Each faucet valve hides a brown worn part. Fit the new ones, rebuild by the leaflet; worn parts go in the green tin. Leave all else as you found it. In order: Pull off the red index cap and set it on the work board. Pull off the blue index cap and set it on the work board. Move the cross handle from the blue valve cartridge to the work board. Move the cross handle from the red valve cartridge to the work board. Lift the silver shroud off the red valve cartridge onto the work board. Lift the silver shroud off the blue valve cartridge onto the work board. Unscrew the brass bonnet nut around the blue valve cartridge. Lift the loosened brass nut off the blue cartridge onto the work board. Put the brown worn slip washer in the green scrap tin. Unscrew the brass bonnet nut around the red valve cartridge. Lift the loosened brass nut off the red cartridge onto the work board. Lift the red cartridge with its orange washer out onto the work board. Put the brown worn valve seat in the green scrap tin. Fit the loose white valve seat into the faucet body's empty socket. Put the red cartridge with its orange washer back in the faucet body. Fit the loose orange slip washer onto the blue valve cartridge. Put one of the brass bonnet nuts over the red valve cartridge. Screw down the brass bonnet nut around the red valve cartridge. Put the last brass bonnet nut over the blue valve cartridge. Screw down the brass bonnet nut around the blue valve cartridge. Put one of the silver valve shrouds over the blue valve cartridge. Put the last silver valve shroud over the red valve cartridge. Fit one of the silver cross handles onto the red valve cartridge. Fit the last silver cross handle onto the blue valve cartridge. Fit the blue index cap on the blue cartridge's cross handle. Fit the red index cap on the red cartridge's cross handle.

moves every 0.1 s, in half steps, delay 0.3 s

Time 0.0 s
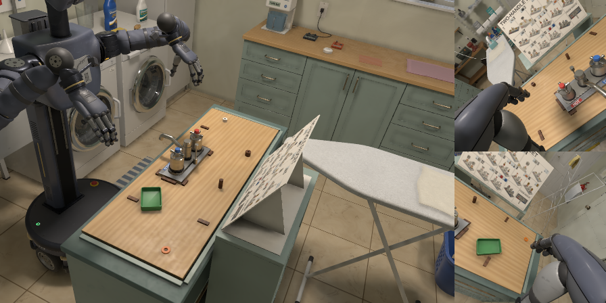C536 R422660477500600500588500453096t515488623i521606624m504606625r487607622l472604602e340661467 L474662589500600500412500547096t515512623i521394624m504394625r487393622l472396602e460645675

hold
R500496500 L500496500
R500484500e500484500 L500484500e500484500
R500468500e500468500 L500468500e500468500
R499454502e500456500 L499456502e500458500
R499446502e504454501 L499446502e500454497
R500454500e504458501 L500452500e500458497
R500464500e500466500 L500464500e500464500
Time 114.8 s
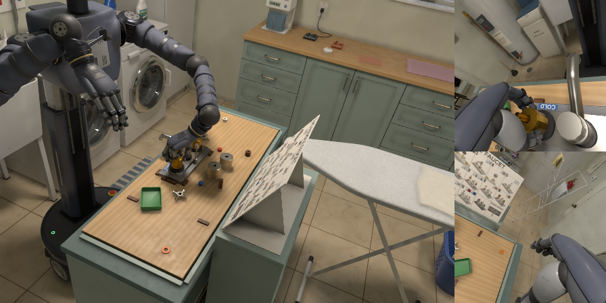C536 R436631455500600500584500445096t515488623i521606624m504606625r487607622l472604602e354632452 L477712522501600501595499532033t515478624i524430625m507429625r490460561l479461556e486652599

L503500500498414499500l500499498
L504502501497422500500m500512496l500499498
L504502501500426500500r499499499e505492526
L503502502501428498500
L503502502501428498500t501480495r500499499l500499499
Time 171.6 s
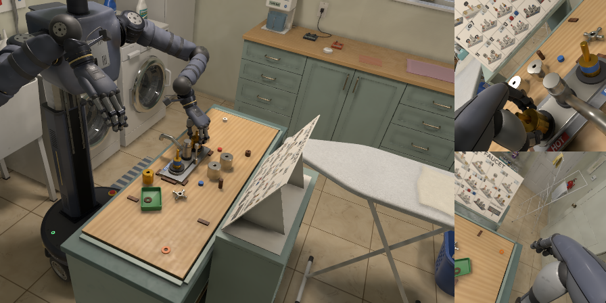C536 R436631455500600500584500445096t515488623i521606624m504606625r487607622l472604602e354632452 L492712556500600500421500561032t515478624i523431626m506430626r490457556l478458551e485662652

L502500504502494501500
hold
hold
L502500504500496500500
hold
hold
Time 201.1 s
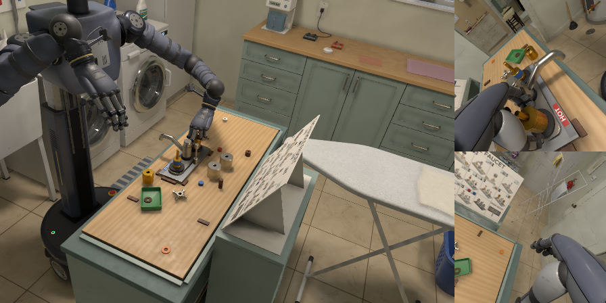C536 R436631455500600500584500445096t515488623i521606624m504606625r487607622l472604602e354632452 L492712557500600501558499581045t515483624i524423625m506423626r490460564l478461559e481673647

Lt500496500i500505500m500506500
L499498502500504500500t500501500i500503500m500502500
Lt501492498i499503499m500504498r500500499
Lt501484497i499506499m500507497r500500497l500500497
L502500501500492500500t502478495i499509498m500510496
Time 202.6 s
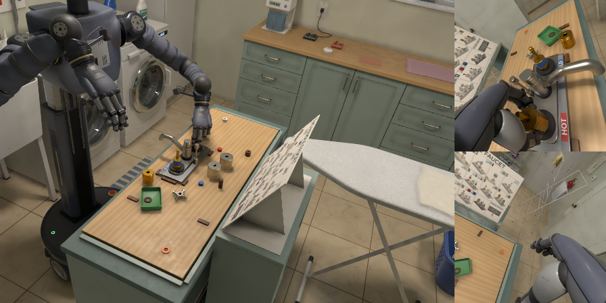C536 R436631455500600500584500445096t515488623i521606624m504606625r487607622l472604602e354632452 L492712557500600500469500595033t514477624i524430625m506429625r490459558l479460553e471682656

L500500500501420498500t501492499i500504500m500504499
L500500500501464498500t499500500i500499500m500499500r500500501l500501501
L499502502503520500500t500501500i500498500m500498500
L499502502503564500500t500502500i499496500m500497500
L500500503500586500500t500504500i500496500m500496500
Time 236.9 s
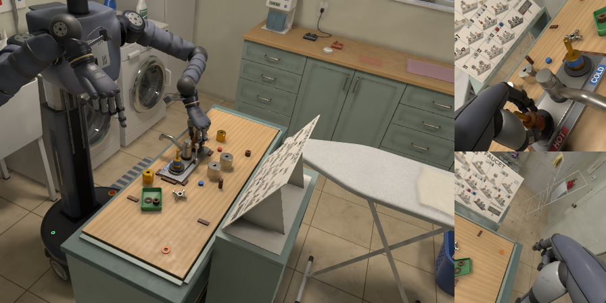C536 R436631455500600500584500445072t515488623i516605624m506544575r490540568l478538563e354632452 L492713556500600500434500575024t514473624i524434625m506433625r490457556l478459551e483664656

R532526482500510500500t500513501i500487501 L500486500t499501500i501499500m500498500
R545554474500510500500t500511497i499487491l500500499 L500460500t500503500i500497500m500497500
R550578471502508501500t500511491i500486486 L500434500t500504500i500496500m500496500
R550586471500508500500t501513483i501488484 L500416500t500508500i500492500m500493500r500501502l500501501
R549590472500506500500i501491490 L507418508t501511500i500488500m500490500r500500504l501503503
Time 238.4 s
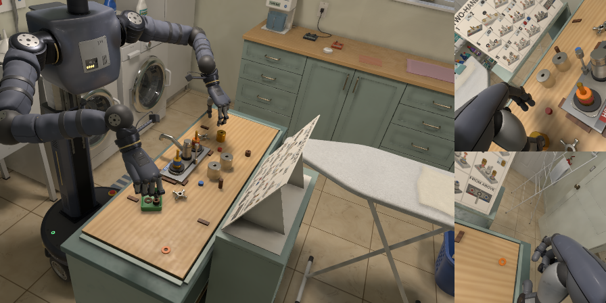C536 R466683438498600501573502432021t516521606i517571607m506543574r490540565l479539559e369650457 L511699579500600500434500575052t515487624i524419625m506420626r490460565l478461558e479648675

R540596478500506500500 L510526510
R533592480501508498500
R524582486500510497500
R515558491498508499500
R507526498e512516514
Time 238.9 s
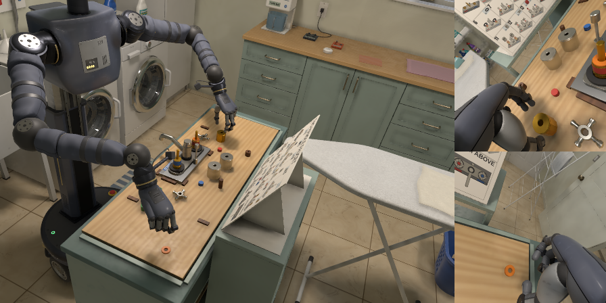C536 R478711431498600502569503428023t516521607i517574608m506543574r490540566l478539560e382660464 L518711587500600500434500575052t515487624i524419625m506420626r490460566l479461559e475648680

hold
hold
hold
hold
R500524497
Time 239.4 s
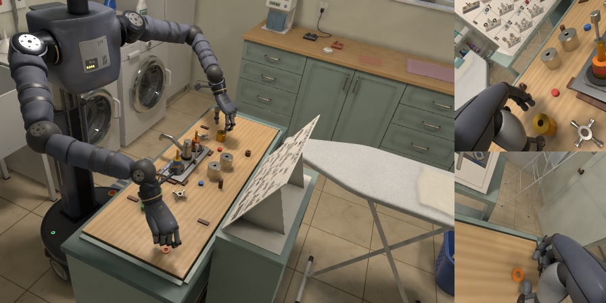C536 R480718430499600501566502425023t516521607i517574608m506543574r490540566l478539560e385663467 L518711587500600500434500575052t515487624i524419625m506420626r490460566l479461559e475648680

R500546497
R500552500
R501540498
R500530500
R498522499
R500518500
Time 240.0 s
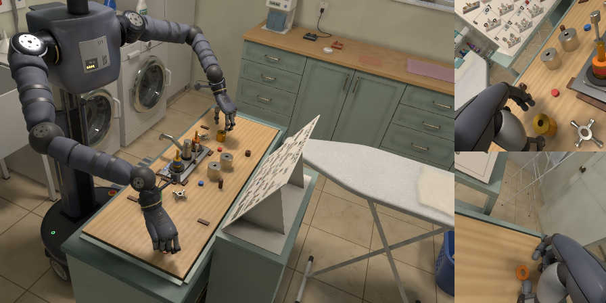C536 R479726430499600502566502425023t516521607i517574608m506543574r490540566l478539560e387665469 L518711587500600500434500575052t515487624i524419625m506420626r490460566l479461559e475648680

R500514500
R500510500
R499508502
hold
Rt500504500i500497501
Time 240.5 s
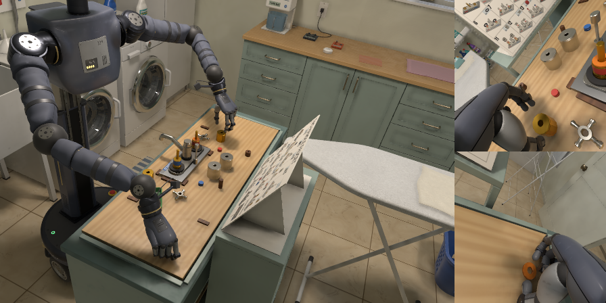C536 R480731429499600501566502425023t516521607i517573607m506543574r490540566l478539560e388667471 L518711587500600500434500575052t515487624i524419625m506420626r490460566l479461559e475648680

Rt501512500i501489501
hold
Ri501489501 L500500500
Rt500499500i500500501
Rt500496499i501498499m500500499r500500499l500500499
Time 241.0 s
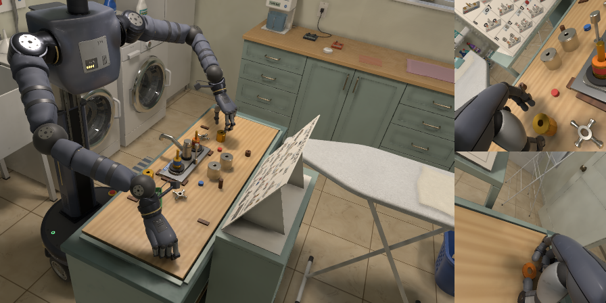C536 R480731429499600501566501425013t517528607i517568607m506543574r490540566l478539560e388667471 L518711587500600500434500575052t515487624i524419625m506420626r490460566l479461559e475648680

Rt500497498i501497498m500500497r500500497l501500497
Rt500500499i501494499
Rt500502499m500500497r500500497l501501497
Rm500500497r500500497l501500497
Rt500502499m500500497l500500498
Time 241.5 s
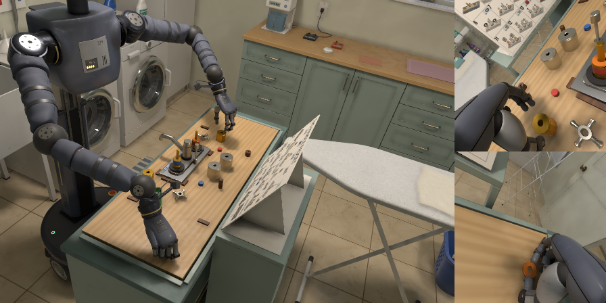C536 R480731429499600501566501425013t517527606i518565606m506543572r490540564l479539557e388667471 L518711587500600500434500575052t515487624i524419625m506420626r490460566l479461559e475648680

Ri500495499m500500497r500500497l500500498
R499500502m500500497l500501498
R499492502m500500497r500501498
R499486502500498500500m500501498l500501499
R499480502500496500500r500502499
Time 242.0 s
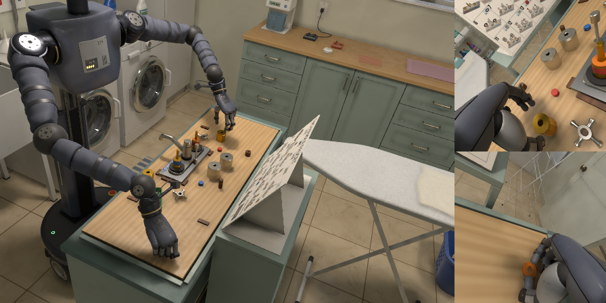C536 R480731429499600501566501425011t517528606i517565607m506544567r490540560l479540554e388667471 L518711587500600500434500575052t515487624i524419625m506420626r490460566l479461559e475648680

R498478506500492500500
R499476514500488500500
R499466534500482500500
R500456558500478500500
R497450579500476500500
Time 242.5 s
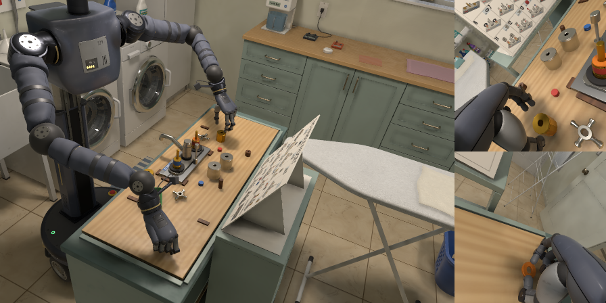C536 R479726431499600501570501429012t517528606i517565608m506544565r490542558l478541553e385666469 L518711587500600500434500575052t515487624i524419625m506420626r490460566l479461559e475648680

R496450593502478501500
R497454602502478501500e482502494
R499458603502480501500
R498462604502482501500
R499460603502482501500
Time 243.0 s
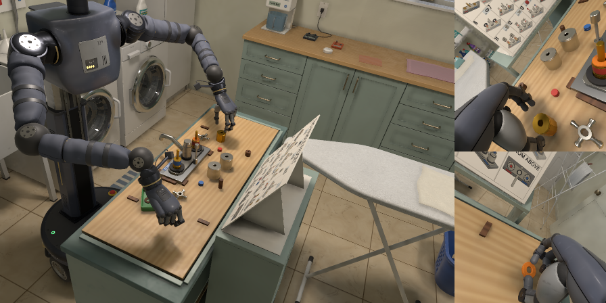C536 R479714452499600500583501445012t517528606i517565608m506544565r490542558l478541553e378664465 L518711587500600500434500575052t515487624i524419625m506420626r490460566l479461559e475648680

R498464604502482501500
R496466606500482500500
R498470607500482500500
R498472607502480501500
R498476607502480501500t499501500m500500501r499500501l500500501e531508519
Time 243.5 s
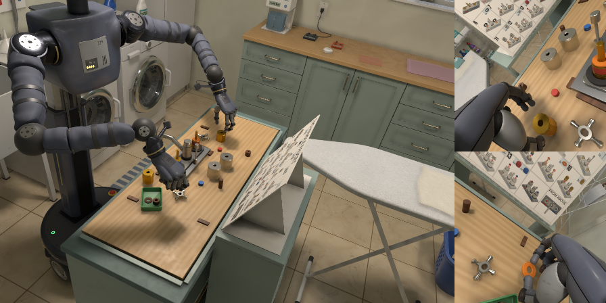C536 R478704479499600500591501459012t517528606i517565608m506544565r490542558l478541553e379664465 L518711587500600500434500575052t515487624i524419625m506420626r490460566l479461559e475648680

R498478607500480500500
R498484607500476500500
R499492603502472501500
R499508583502472501500
R499518557500472500500
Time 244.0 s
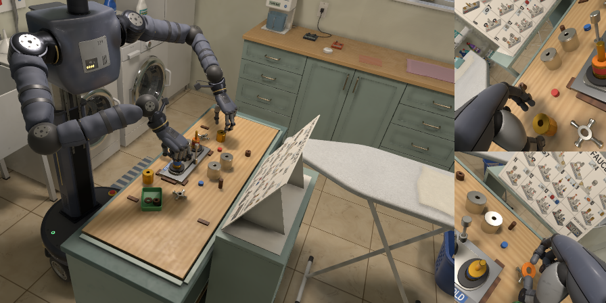C536 R478698508499600500597501477012t517528607i518564608m506544566r490542559l478541554e388665470 L518711587500600500434500575052t515487624i524419625m506420626r490460566l479461559e475648680

R498516529500482500500
R498506509
hold
hold
R501502498
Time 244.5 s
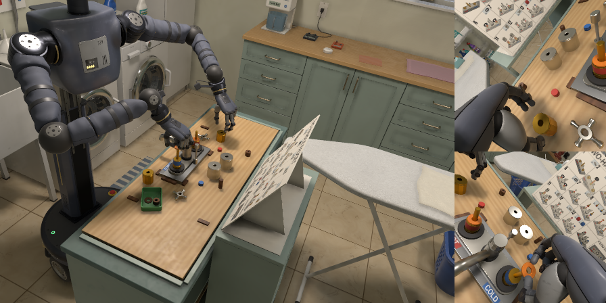C536 R477700521498600500600502496012t517528607i518564608m506544566r490542559l478541554e391667473 L518711587500600500434500575052t515487624i524419625m506420626r490460566l479461559e475648680

R501506498
R500516500
R498524499
R498536499
R500542500e489522507
R500536500e491522508
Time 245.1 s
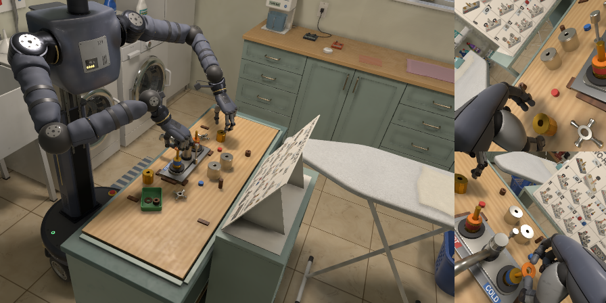C536 R478703521498600500600502496012t517528607i518564608m506544566r490542559l478541554e391668473 L518711587500600500434500575052t515487624i524419625m506420626r490460566l479461559e475648680

R500526500
R500512500
R499504502
hold
hold
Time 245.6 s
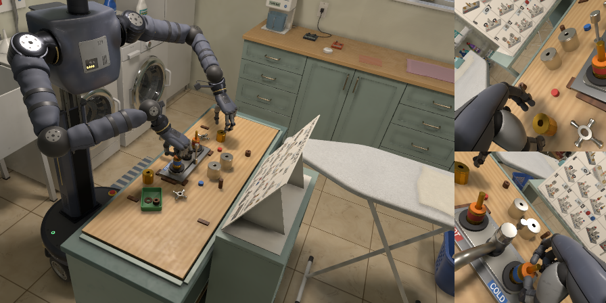C536 R478711521498600500600502496012t517528607i518564608m506544566r490542559l478541554e389672474 L518711587500600500434500575052t515487624i524419625m506420626r490460566l479461559e475648680

Ri500497498
Rt500500499i500499500
Rt500499500i500501500
Rt500498500i500502500
Rt500496500i500504500
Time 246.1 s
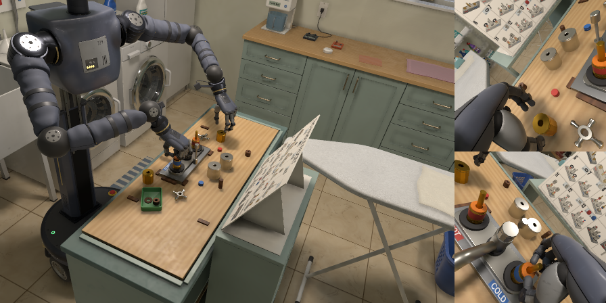C536 R477712521498600500600502496012t517528607i518564608m506544566r490542559l478541554e389672474 L518711587500600500434500575052t515487624i524419625m506420626r490460566l479461559e475648680

Rt499495500i499505500
Ri499505500m500499504r500499503l500499502
Rm500499505r500498503l501498503
R500496500m500500506r500498504 L500502500
R500474500m500500504r500499503l501499503 L500520500
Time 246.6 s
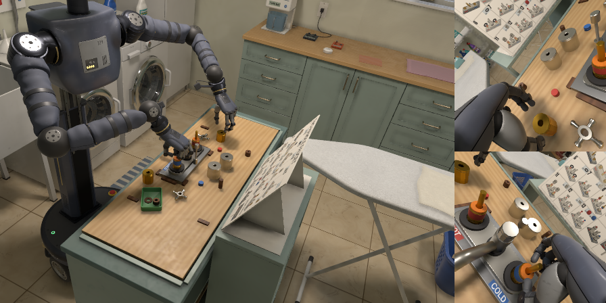C536 R477712521498600500600502496019t517523607i517569608m506544566r490542559l478541554e389672474 L518711587500600500434500575052t515487624i524419625m506420626r490460566l479461559e475648680

R498448499m500500503 L501538498
R498430496500502500500r500500502 L501546498
R493426489500508500500l500500501 L500542500t500496500i499504500m500505500
R478426470500512500500r500500502 L500530500t500488500i499512500m500512500
R462428451500514500500 L500520500t500488500i500512500m500512500
